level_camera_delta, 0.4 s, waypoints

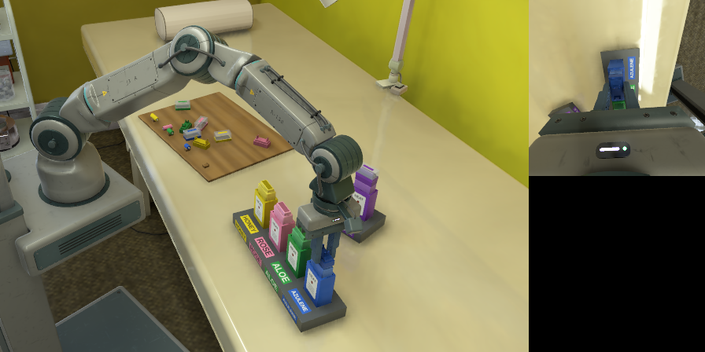R 149 735 756, 1 100 -1, -91 0 -42, 23. Base. Camera 886, 3 59 81, 100 -4 0

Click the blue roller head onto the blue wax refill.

R500522500500500501494 B500500500
